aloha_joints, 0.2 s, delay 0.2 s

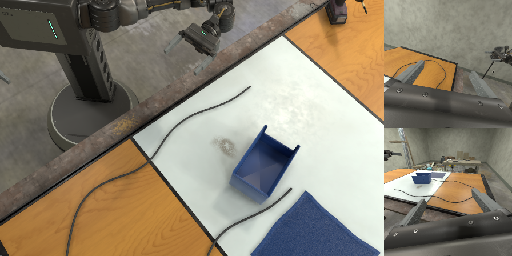R joints 83 37 -53 143 -51 -29 -71, 442 -12 365, 46 87 -17, 88 -42 21, 110. L joints 105 125 -65 112 -41 51 -90, 294 564 426, 82 -56 -10, -56 -83 0, 110. Torso joints 652. Camera 955 630 1312, -44 -1 -90, -10 99 4
[1.829, 2.186, -1.141, 1.956, -0.712, 0.891, -1.567, 1.00, 1.450, 0.654, -0.929, 2.496, -0.885, -0.502, -1.231, 1.00, 0.652]

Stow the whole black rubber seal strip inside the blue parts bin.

[1.810, 2.206, -1.161, 1.963, -0.716, 0.889, -1.600, 0.59, 1.450, 0.654, -0.930, 2.496, -0.885, -0.503, -1.230, 1.00, 0.652]
